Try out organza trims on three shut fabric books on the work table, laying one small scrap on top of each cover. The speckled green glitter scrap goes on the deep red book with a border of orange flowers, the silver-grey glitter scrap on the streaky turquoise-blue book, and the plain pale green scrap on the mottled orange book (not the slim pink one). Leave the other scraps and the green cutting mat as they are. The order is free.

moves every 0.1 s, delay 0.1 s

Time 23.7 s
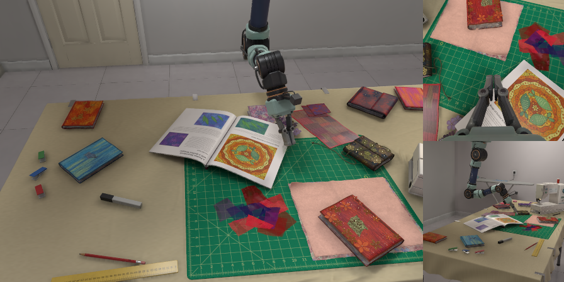C540 R556661440524580445408501462001e544635546

R445499507501517501500
R444500509501517501500
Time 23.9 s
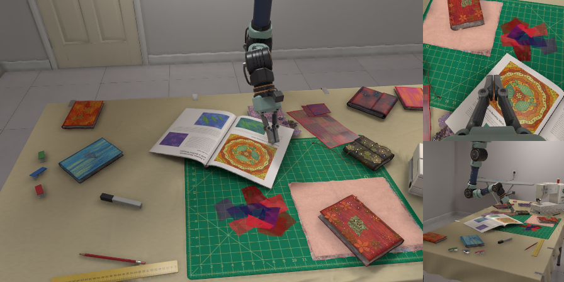C540 R544660441517580442404501473001e547634547

R445500511500517501500
R444500514500517501500
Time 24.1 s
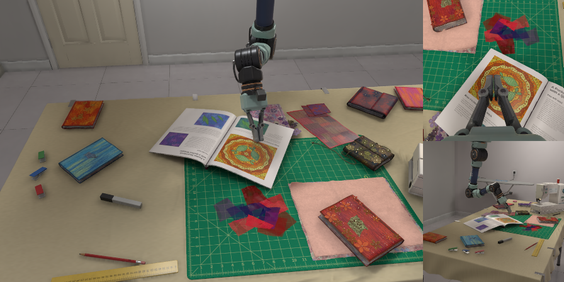C540 R532660443510580441401501484001e551634546

R445500516500517501500
R445500517501518501500
